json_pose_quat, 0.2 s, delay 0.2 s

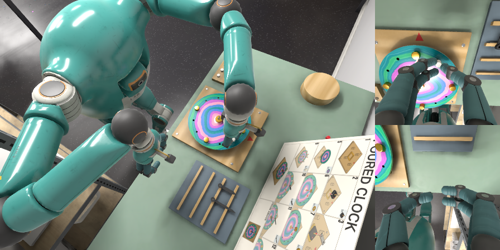R 386 -235 973, 0 2 -100, 1 -100 -2, 15, tips 0 -17 130, 12 15 130, -12 16 130. L 554 -57 921, 1 1 -100, -9 -100 -1, 4, tips 0 14 145, 12 -9 147, -12 -4 146. Base. Camera 605 -329 1594, -27 33 -90, 88 46 -10
{"right": {"position": [0.386, -0.235, 0.973], "rotation": [0.009, -1.000, -0.003, -0.002], "gripper": 0.015, "thumb": [0.000, -0.017, 0.130], "index": [0.012, 0.015, 0.130], "middle": [-0.012, 0.016, 0.130]}, "left": {"position": [0.554, -0.057, 0.921], "rotation": [0.005, -0.999, 0.047, -0.005], "gripper": 0.004, "thumb": [0.000, 0.014, 0.145], "index": [0.012, -0.009, 0.147], "middle": [-0.012, -0.004, 0.146]}, "base": [0.000, 0.000, 0.000]}

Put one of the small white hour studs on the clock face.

{"right": {"middle": [-0.012, 0.016, 0.131]}, "left": {"position": [0.553, -0.056, 0.913], "rotation": [0.005, -0.999, 0.046, -0.005], "gripper": 0.000, "thumb": [0.000, 0.012, 0.145], "index": [0.012, -0.004, 0.145], "middle": [-0.012, -0.004, 0.145]}}
